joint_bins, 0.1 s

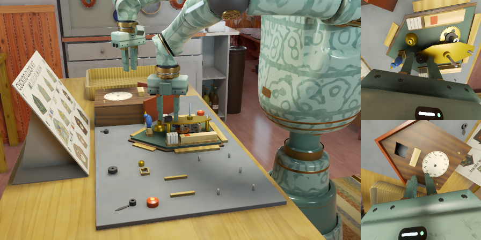R joints 100 40 -104 83 -114 96 -111, 539 -249 175, 0 0 -100, 83 56 0, 21. L joints 101 4 -122 84 120 -70 164, 455 1 81, 1 0 -100, -93 37 0, 34. Torso joints 386. Base. Camera 641 1027 475, -20 -91 -36, -98 21 -1

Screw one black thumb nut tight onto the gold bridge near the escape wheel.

128 128 128 128 128 128 128 50 128 128 128 128 128 128 128 70 128 128 128 128
